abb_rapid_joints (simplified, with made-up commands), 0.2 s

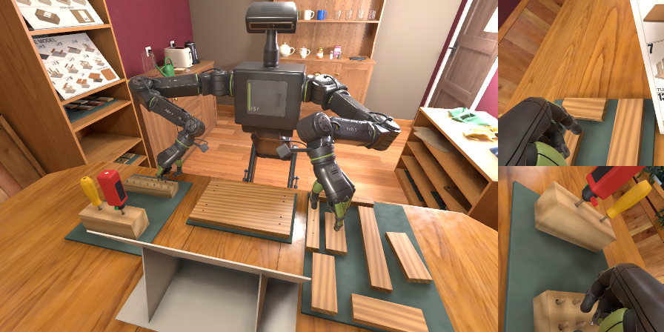R joints 93 62 -114 133 37 -95 108, 405 -313 842, 0 -19 -98, 83 -55 11, 11, tips 17 28 106, 18 64 108, 6 44 74, -10 40 66, -21 39 60. L joints 78 37 -66 91 42 -105 81, 585 246 955, 0 1 -100, -75 -66 0, 45, tips 15 -6 124, 15 -88 126, 6 -43 75, -9 -40 66, -22 -39 60. Torso joints 358. Base. Camera 1055 164 1397, -81 -20 -56, -24 97 0
T_ROB_R: MoveAbsJ [92.8,61.7,-114.5,132.6,36.9,-95.5,108.0], v10, fine, tool0;
T_ROB_R: g_MoveTo 11.3;
T_ROB_R: Set_thumb [17.1,27.6,106.3];
T_ROB_R: Set_index [17.7,64.1,107.9];
T_ROB_R: Set_middle [6.4,43.7,74.4];
T_ROB_R: Set_ring [-9.8,40.2,66.4];
T_ROB_R: Set_little [-21.1,39.3,59.6];
T_ROB_L: MoveAbsJ [78.0,36.6,-65.7,90.9,41.6,-104.8,80.8], v10, fine, tool0;
T_ROB_L: g_MoveTo 45.3;
T_ROB_L: Set_thumb [15.1,-5.5,124.2];
T_ROB_L: Set_index [15.2,-88.3,125.5];
T_ROB_L: Set_middle [6.1,-43.3,74.6];
T_ROB_L: Set_ring [-9.5,-40.4,66.2];
T_ROB_L: Set_little [-21.6,-39.4,59.9];
Set_torso [357.6];
Set_base [0.0,0.0,0.0];

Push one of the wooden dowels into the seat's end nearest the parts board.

T_ROB_R: MoveAbsJ [92.9,61.7,-114.6,132.6,37.0,-95.4,108.0], v10, fine, tool0;
T_ROB_R: g_MoveTo 8.2;
T_ROB_R: Set_thumb [17.0,28.4,106.1];
T_ROB_R: Set_index [18.2,61.2,107.5];
T_ROB_R: Set_middle [6.4,43.7,75.2];
T_ROB_R: Set_ring [-9.7,40.3,66.6];
T_ROB_R: Set_little [-20.9,39.4,59.6];
T_ROB_L: MoveAbsJ [76.2,38.9,-65.0,88.8,39.9,-106.0,84.5], v300, fine, tool0;
T_ROB_L: g_MoveTo 45.1;
T_ROB_L: Set_thumb [15.2,-5.3,124.2];
T_ROB_L: Set_index [15.2,-88.6,125.5];
T_ROB_L: Set_middle [6.1,-43.3,74.1];
T_ROB_L: Set_ring [-9.5,-40.4,65.8];
T_ROB_L: Set_little [-20.9,-39.4,59.8];
Set_base [-0.2,0.2,0.0];
